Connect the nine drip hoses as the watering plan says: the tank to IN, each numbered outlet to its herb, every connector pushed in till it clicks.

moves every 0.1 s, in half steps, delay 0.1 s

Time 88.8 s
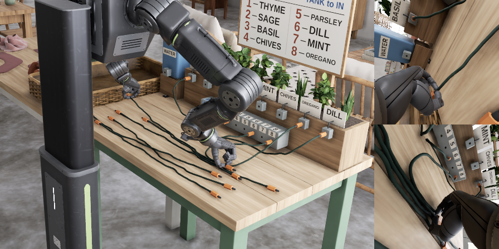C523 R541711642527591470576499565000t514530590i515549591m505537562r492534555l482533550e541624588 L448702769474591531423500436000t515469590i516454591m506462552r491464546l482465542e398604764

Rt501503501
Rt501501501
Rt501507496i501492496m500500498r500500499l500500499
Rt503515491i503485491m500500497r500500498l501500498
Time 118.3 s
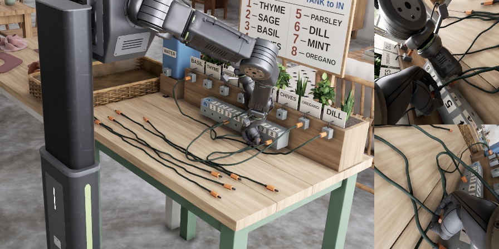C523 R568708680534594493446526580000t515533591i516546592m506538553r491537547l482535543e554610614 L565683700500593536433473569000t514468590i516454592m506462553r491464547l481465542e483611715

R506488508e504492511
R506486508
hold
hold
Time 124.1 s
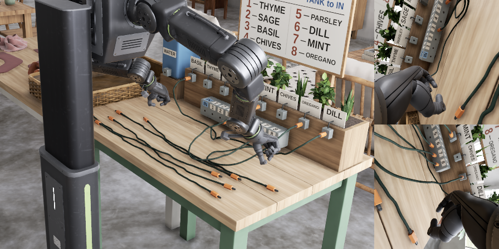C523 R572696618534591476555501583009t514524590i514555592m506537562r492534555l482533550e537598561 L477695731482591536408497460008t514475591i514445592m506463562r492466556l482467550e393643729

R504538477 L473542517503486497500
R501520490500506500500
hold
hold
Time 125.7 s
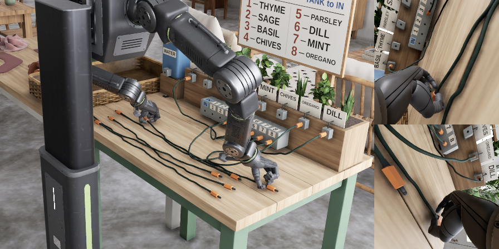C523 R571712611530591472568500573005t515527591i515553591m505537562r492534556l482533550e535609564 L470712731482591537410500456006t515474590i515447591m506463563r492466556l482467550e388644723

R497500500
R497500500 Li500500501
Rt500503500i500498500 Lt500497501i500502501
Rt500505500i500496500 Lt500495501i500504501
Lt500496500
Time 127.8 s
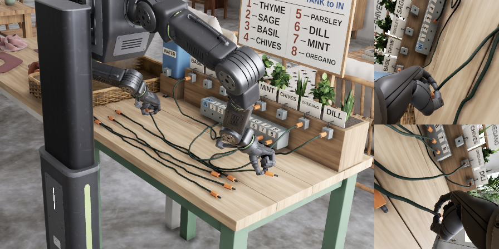C523 R568702614530591472568500573000t513533589i518546591m505537554r492534549l482534544e536602562 L471702728482591537410500456000t515468590i516453591m506463554r492466549l482466544e388644724

Rm500501499 Lr500499499l500499499
Rt503510495r500501499
R499496502500498500500 L500498500500502500500
R507488516497490500500 L514488502500508500500
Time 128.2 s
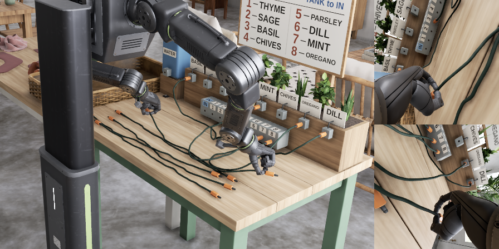C523 R568702614530591472568500573000t513533590i519546591m505538553r492535548l482535543e536602562 L472702728482591537410500456000t514468590i516454591m506462552r492465547l482465543e388644724

R519478534497482500500 L533478501500518503500
R530466554494472500500 L554466504500526506500e540500533
R538458566493464502500 L567458504499534507500
R539454575492460501500 L574458502501538508500
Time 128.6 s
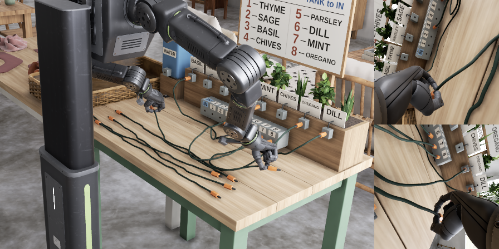C523 R571699619532591473561502580000t513533590i519546592m505538553r492536547l482535543e537601562 L477699729483591539407498464000t514468590i516454591m506462552r492465547l482465543e391644726

R535456574492458501500t503512493i499488492 L576460496501540508500t502487493i502512493r499499500
R526460572493456502500t504514492i500486491 L574468487499542507500t502488493r499499499
R519462568493456502500t504516490i501484489 L572472480499542507500i502511494
R508466565493456502500t505518488i503482487 L569482471499542507500t502486492i502513492
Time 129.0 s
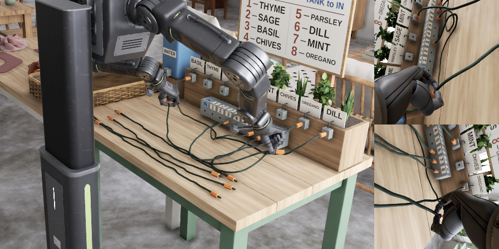C523 R578691632538590477538507592000t512533589i517546591m505538553r492536547l482535543e541600565 L491692728488590542401493488000t515468590i517454591m506462552r491464547l482465543e402644732

R501472561492458501500t506520486i504481485 L568488466499540507500t502484490i502515490
R492476559493458499500t506521485i505480484 L567496457499540507500t503482488i504516488
R485480555493456499500t506521486 L565502450499540507500t503480487i504518487
R479482553493456502500 L562506445501542508500t504479485i505520485
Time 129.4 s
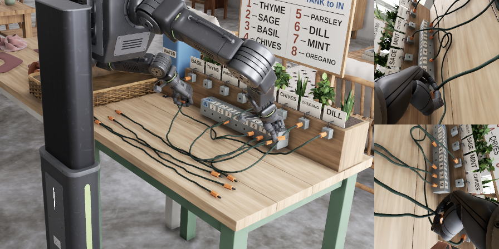C523 R579686644542589484512512599000t512533589i516546591m505538553r492536547l482535543e544600570 L504690722495589545402487514000t515468590i516454591m506462552r491464547l482465542e415644734

R477484552493456502500t506519488i504482487 L560508444501542508500
R476484550492458501500t506521486i505480485 L560508444499542507500
R476486550492458501500t506519487i504482486e526490540 L560510444499540507500
R475486552490456502500t506518488i504482487r499501499e526490543 L560510444499540507500
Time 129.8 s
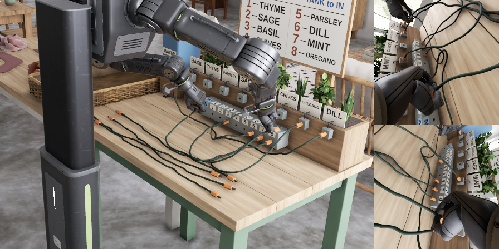C523 R576683654545589492485517597000t512533589i516546591m505538553r492536547l482535543e547599574 L517691712502589546410482539000t515468590i516454591m506462552r491464547l482465542e428644733

R477484552490456502500t505515491i503485490 L562510445499540507500
R479486553490458502500t505514492i503486491 L567516452499540507500
R485488555493458502500t505515491i503485490 L571524463499540507500
R505496562493460502500t504513493i502487492 L571538487499534507500
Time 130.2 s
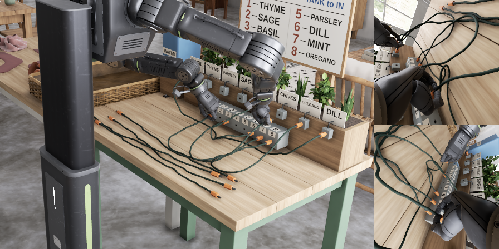C523 R573681663546589498459522588000t512533589i516546591m505538553r491536547l482535543e552598582 L529694702508589545423477560000t515468590i516454591m506462552r491464547l482465542e442642730

R526502566493464502500t504511494i502489493 L569546511499526504500
R535506561494474500500t504513493i502487492 L555544525499518502500
R534506547497484500500t504516491i502485490 L536534528
R521504525498492499500t505518489i503483488 L517520520500504500500
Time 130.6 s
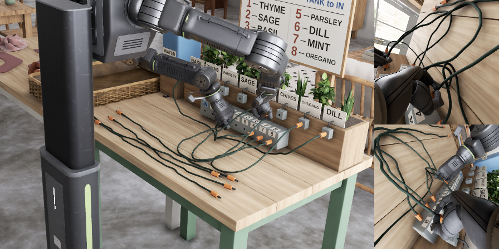C523 R576682675544590505440525576000t512533590i517546592m505538553r491536547l482535543e556599594 L542702702513589543437474573000t515468590i516454591m506462552r491464547l482465542e455637725

R507500511t505519487i503481486
Rt506519488i504482487 Lt503482489i504517489
Rt505514492i503486491m500500499l500500499 Lt502487492i503513492m500500499r500499499l500500499
Rt504510495i502490494 Lt501490494i502510494
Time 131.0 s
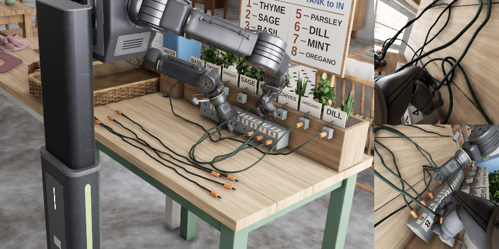C523 R579682678544590506438526574000t512533589i516546592m505538553r491536547l482535543e556601598 L544704704513589543438474574000t515468590i516454591m506462552r491464547l482465542e458636724

hold
Lm500500501l500500501
Rm500500501l500500501
hold
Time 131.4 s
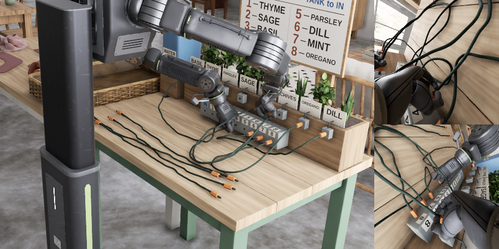C523 R579682678544590506438526574000t512532590i516546592m505538552r491536546l481535542e556601598 L545705704513589543438474574000t515468590i516454591m506462552r491463546l481465542e458636724

hold
hold
R503500497499510502500 L499500504500498500500
R507502495499520502500 L499502507499496502500
R508502494499522502500 L499502507
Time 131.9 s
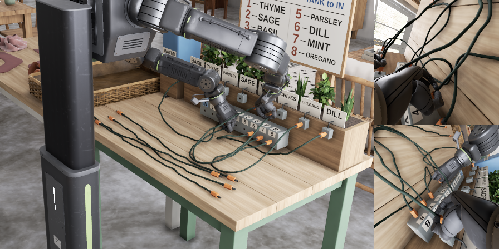C523 R579682678544590505439526575000t512532590i516546592m505538553r491536546l481535543e556601598 L545705705513589543438474574000t515468590i516454591m506462553r491463546l481465542e458636724

R505500497499516502500 L498502506497496500500t501489494r500500501
R503498500 L500500506
R503498503500504500500 L500498506
R505498507 L505498507
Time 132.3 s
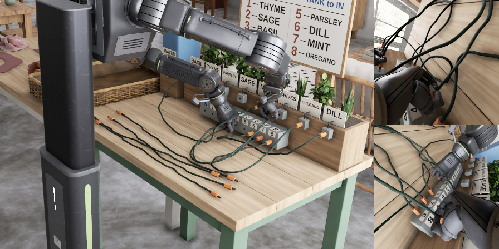C523 R581683677543590499447526581000t512532590i516546592m505538553r491536546l481535543e556601598 L545705706512590542436475573000t515468590i516454591m506462553r491463547l481465543e458636723

R505498509 L506498508
R504498511 L508498506
R504496511 L508498506
R501496508
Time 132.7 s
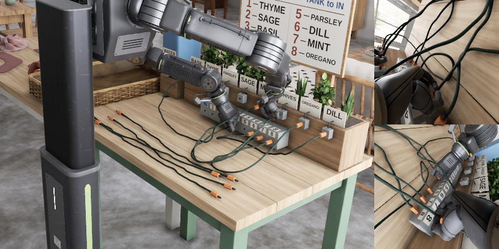C523 R582683679543590499447526581000t512532590i516546592m505538553r491536546l481535543e556601600 L546705707512590542436475573000t515468590i516454591m506462553r491463547l481465543e460635723

Rt504513493i503488492 L502498504t502487493i502512493
Rt504515491i503486490 Lt502485491i502514491
Rt505517490i504484489 Lt502482489i503516489
Rt505519488i504483487 Lt503481487i504518487
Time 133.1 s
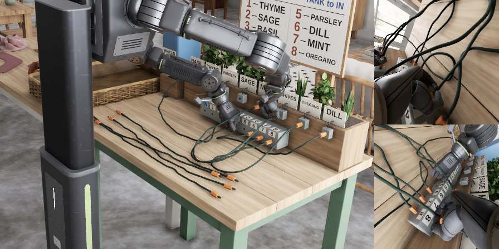C523 R582683679543590499447526581000t512532590i516546592m505538553r491536546l481535543e556601601 L547705707512590542436475573000t515468590i516454591m506462553r491463547l481465543e460635722

Rt506521485i505480484 L500498503501500498500t504478485i505520485
R500498506499494502500 L502498504505502497500
R501498508497486503500t506521486e503498515 L502498504508506494500
R501498511496482505500 L505500507511508491500
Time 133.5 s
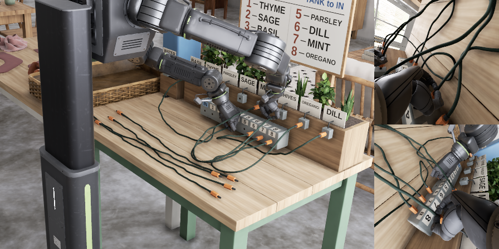C523 R583683679543590499447526581000t512533589i516546591m505538553r491536546l481535543e556601601 L547705707513590543436474573000t515468590i516454591m506462553r491463547l481465543e460635722

R503498515496482505500 L505500509509508489500
R507498516 L508502512506504492500
R507500516 L510500513
R513500516500498500500 L513500516
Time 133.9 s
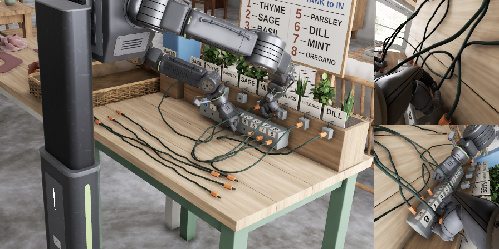C523 R583683680540592502438526574000t514532589i516546591m505538553r491536546l481535543e557602604 L548705708519586547438474574000t515468590i516454591m506462553r491463547l481465543e459636723

R514500517 L514500517
R517500520 L516500519
R517500520 L517500520
R517502517
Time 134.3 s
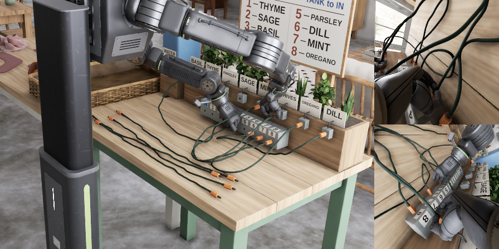C523 R583683681540592502438526574000t515532589i516546591m505538553r491536546l481535543e557603606 L549705708520586547438474574000t515468589i516454591m506462553r491463547l481465543e461635722

hold
hold
hold
R508500509i504481485 L508500509t503479486
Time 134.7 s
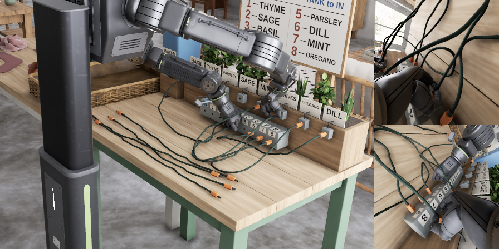C523 R584683682540591502438526574000t515532589i516546591m505538553r491536546l481535543e557603607 L549705709520586547438474574000t515468589i516454591m506462553r491463547l481465543e461635722

R503500505t502515491i503486490m500499502r500499502l501500501 L502500507t502485491i503514491m500501502r500500501l500500501
R502500504t500503498i500498497m500498506r500499503l501498504 L500500506t500497498i500502498m500502506r500502505l501502504
R500500503t500494501i499507500m500500507r500498507l501497505 L499500504t500506501i499493501m500501506l501503505
R499498502t499492502i498509501m500500507r500499504l501498505 L499498502t500508501i499491501m500500505r500502506l501502505
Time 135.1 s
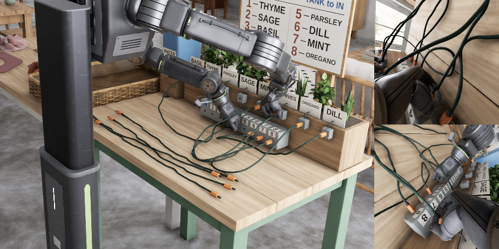C523 R584683682540591502438526574000t515531589i516547590m505536557r491535549l482534545e557603606 L549705709520586547438474574000t515469589i516453590m506464556r491465550l482466545e460635722

R493494499t499492502i499508501 L494496498t499508502i499491501r500501504
R484486491t499494501m500500502r500500502l500501502 L485486490t499504501i499496501m499500504r500501503l500500502
R476478482t500499500i500500501m500500501l500500501 L476476485t500501500i499500500
R465476468501506498500t500501500i500499500l500500501 L461460481501494498500t500499500i500501500r500500501e470506530
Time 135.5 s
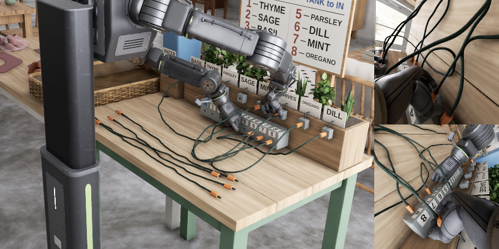C523 R583682682540592502438526574011t515523591i515556591m505537562r491534553l482533549e557602605 L549704709519586547438474574010t514477591i514444592m505464562r492466555l482468549e459635723

R452476454503510500500r500500501 L449446480500484497500
R438476440503516500500t500501500e491470427 L430434483498476496500i500501500
R427474428504522498500 L414428488497468495500
R424480423506528500500r500499501 L402440501498462493500
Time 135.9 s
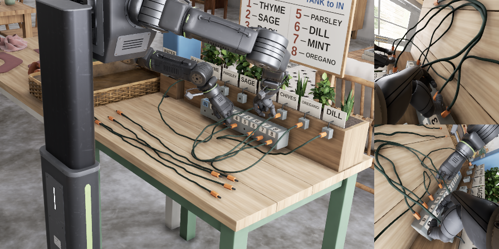C523 R575678673541591500443525578009t515524591i515555591m505537562r491534555l482532550e556598594 L539694705516586549430475567009t515476591i514445592m505464563r492466555l482467550e451638729

R427488425507534498500 L396458517498458493500
R442502438507536498500 L397480536498456493500
R457512451507538498500 L399496548498456493500
R469518459508540499500 L400504557498456493500
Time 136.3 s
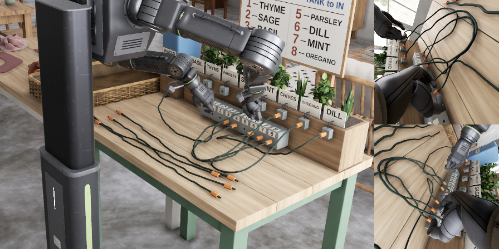C523 R563676660543590496462522590009t515524591i515555591m505537562r491533556l482533550e551594579 L520687708508586550414480548008t515476591i514445592m505464563r492466556l482467550e435642734

R474520462508540499500 L400508557498456493500
R474520462508540496500 L398506556499456492500
R473520461508540496500 L398506556501456493500
R473520461508540496500 L398506556500456494500
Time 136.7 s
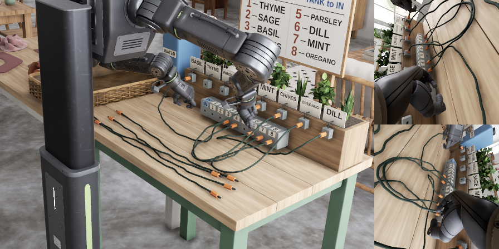C523 R559680653542590490485518597009t515524591i515555591m505537562r491533556l482533550e547596572 L502688718499587550404486523008t515476591i514445592m505464563r492466556l482467550e416643736

R474522462508540496500 L400508557500456494500
R476522464508540496500 L400508557498456493500e413476508
R476522464508540496500 L400508557499456492500e414468509
R474520462508538496500 L398506556499456492500
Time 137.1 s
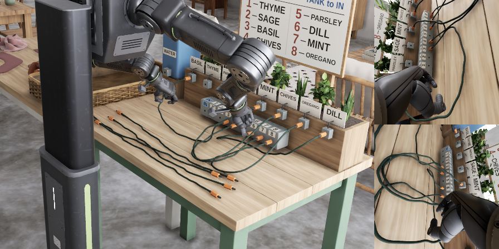C523 R554684645540590484511513599009t515524591i515555591m505537562r491533556l482533550e543599568 L484689728490588547401490496008t515476591i514445592m505464563r492466556l482467550e399641737

R475520461508538496500 L398506556498456493500
R477520462508540496500 L398506556498456493500
R475522461510540498500 L400506557500456494500
R475530461508540496500 L401514555500456494500
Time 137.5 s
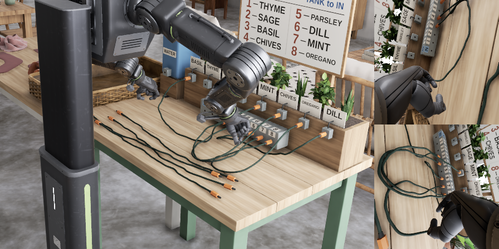C523 R550688638537591479535507593009t515524591i515555591m505537562r491533556l482533550e541601566 L466690738482589541405495469008t515476591i514445592m505464563r492466556l482467550e384633738

R474540460508538496500 L405522554500456494500
R472554458507536498500 L413542547498458493500
R472562458505532497500e490542512 L426556542500462494500e475484492
R478560464504524498500 L443558530500470494500
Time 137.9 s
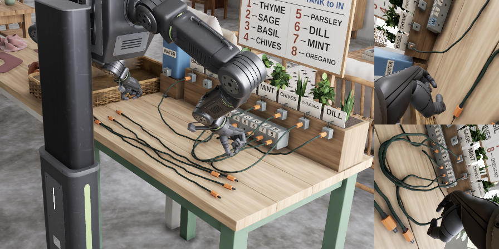C523 R546696631533591476556502583009t515524591i515555591m505537562r491533556l482533550e539607566 L449696748476591534416498445008t515476591i514445592m505464563r492466556l482467550e373625738

R485548474504516498500 L463550519501480496500
R490530487501510498500 L482532509
R495512493500504500500 L492514504500496500500
hold
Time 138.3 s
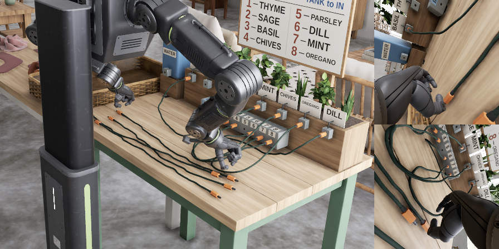C523 R543704627532591474564499577009t515524591i515555591m505537562r491533556l482533550e537612568 L443704751474591531423500436008t515476591i514445592m505464563r492466556l482467550e372626736

hold
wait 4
R500500497
hold
hold
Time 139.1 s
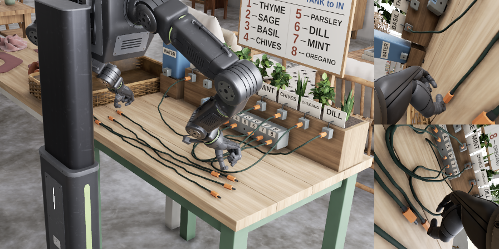C523 R543704626531591474564500577009t515524591i515555591m505537562r491533556l482533550e537613568 L443704751474591531424500436008t515476591i514445592m505464563r492466556l482467550e372626736

hold
R495506496t500502500i500498500 L499508492500502500500t500498500i500502500
R492514494500502500500t500503499i500497499 L500516484500506500500t500498499i501504499m500500499
R489520491t500501500i500498500 L500520482500508500500t500499500i500502500m500499500
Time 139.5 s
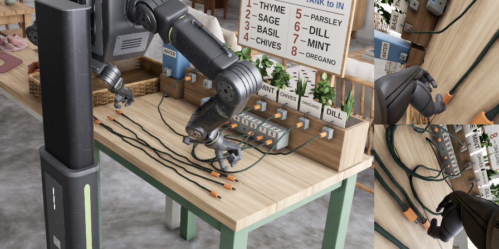C523 R543705626531591474564500577007t515525591i515554591m505537562r491533556l482533550e537613568 L443705751474591531423500436007t515475591i515446592m505464563r492466556l482467550e372626736

R491520492t500503499i500497499m500500499 L499520483t500498499i500504499
R492518494500502500500t500507497i501493497m500500497r500500498l501501498 L497520487500504500500t500493497i501507496m500500498r500500498l501499498
R494518498t500499500i500499500m499500500r500501500l501500500 L498520490t500500501i500499500m500500501r501500500l501500500
R497518497t500497501i500503501m500500501l500500501 L500518494500502500500t500502501m500500501r500500501
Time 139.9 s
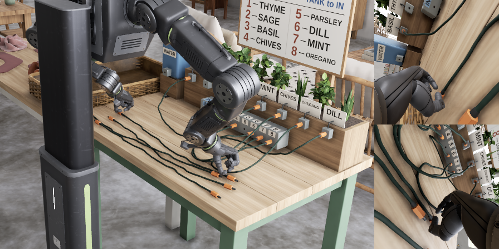C523 R541709625531591474565500576000t515530589i516549589m505536560r491534555l482533549e536615569 L443709748475591532421500439000t515470589i516452590m505464561r492466555l482467549e372628734

R498518499i499504502r500500501 L498518499i499496502r500500501
R498514499m500500501 L498514499l500500501
R497510500 L498512499
R497506500
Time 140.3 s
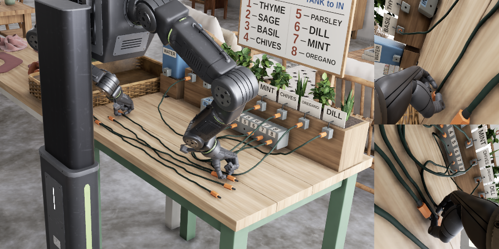C523 R541712625531591474565500576006t515526590i515552591m505536562r491534556l482533550e535617570 L443712748475591532420500439005t515473590i515447592m505463563r492466556l482467550e373630732

hold
hold
Rt500503500i500498500 Lt500497501i500502501
Rt500506500i501495500 Lt500495501i500504501
Rt500505500 Lt500495500
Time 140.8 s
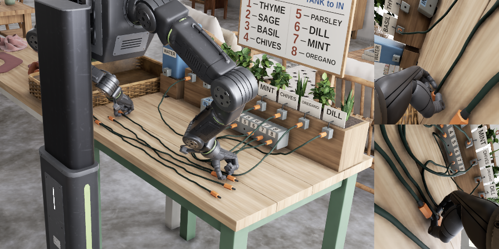C523 R541712625531591474566499576005t515527590i515552591m505536562r491534556l482533550e535618570 L443712748475591532420500439005t514473590i515448591m505463563r492466556l482467550e373630732

R498502499i501495500 Li500505500
Rt500502500i501495500 Lt500497500i500505500
Rt500502500i501494500 Lt500502500i500501500
Rt500498500i500498499 Lt501493495i502509495m500500499r500500499l500500499
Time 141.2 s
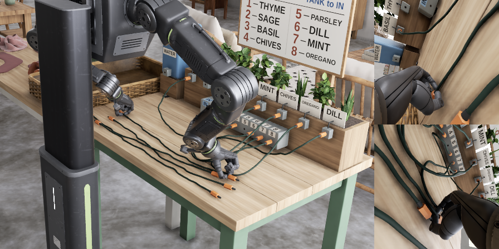C523 R542712625531591474566499576000t515531590i515550592m505536562r491534556l482533550e535618570 L443712748475591532420500439000t514469591i515451592m505463562r492466556l482467550e373630732

Rt501508495i502490494m500500499r500500499l501500499 Lt503484489i504516489m500500497r500500497l500500498
Rt503516489i504483488m500500497r500500497l501500498 Lt504479485i505520485
Rt504521485i505479484 Li504519486m500500497l501500498
Rm500500497l501500498 Lt503480487i504518487m500500497r500500498l501499498
